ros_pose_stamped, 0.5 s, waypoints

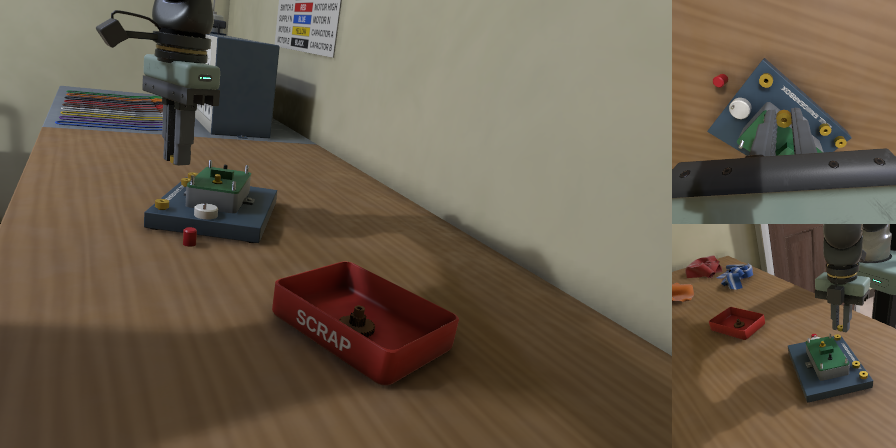R 550 326 92, 0 0 -100, -38 92 0, 16. Camera 449 -385 256, 42 85 -32, 91 -40 14
pose: {position: {x: 0.5502, y: 0.3257, z: 0.0919}, orientation: {x: -0.194, y: 0.981, z: 0.001, w: 0.001}}
gripper: {position: 0.0156}

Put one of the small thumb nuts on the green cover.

pose: {position: {x: 0.5599, y: 0.3168, z: 0.0927}, orientation: {x: -0.703, y: 0.711, z: 0.001, w: 0.000}}
gripper: {position: 0.0000}
